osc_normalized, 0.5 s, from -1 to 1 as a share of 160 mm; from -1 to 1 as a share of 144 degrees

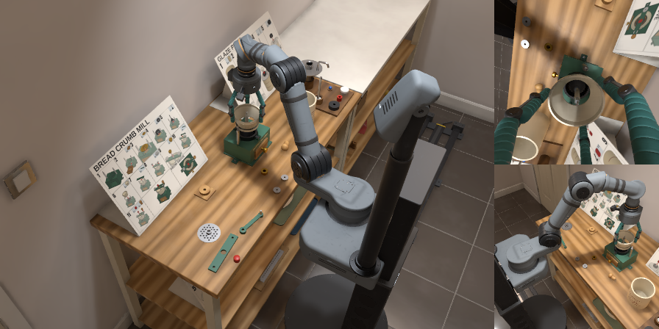R 560 -197 177, 0 -1 -100, 51 86 -1, 105. Base. Camera -157 994 1423, 35 -58 -74, -86 -52 0

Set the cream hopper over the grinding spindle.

[0.003, 0.005, -0.061, 0.000, 0.000, 0.000, -0.48, 0.000, 0.000, 0.000]
